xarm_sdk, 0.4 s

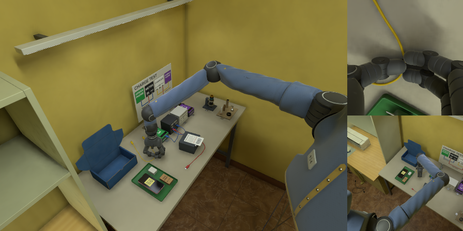R 857 -352 4, 0 0 -100, -98 -17 0, 0, tips 0 -10 159, 15 7 160, -15 7 160. Base. Camera 502 498 1047, 19 -76 -62, -98 -21 -4
arm.set_servo_cartesian([857.2, -352.0, 3.9, -179.9, -0.1, -80.0])
arm.set_gripper_position(0)
arm.move_thumb(0.0, -10.1, 158.8)
arm.move_index(15.2, 6.9, 160.3)
arm.move_middle(-15.2, 7.0, 160.2)
base.move(0.0, 0.0, 0.0)

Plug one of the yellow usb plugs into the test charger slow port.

arm.set_servo_cartesian([810.9, -328.4, 9.7, -179.8, -0.1, -80.1])
arm.move_thumb(0.0, 0.5, 151.7)
arm.move_index(15.2, -4.4, 154.9)
arm.move_middle(-15.2, -2.2, 155.2)
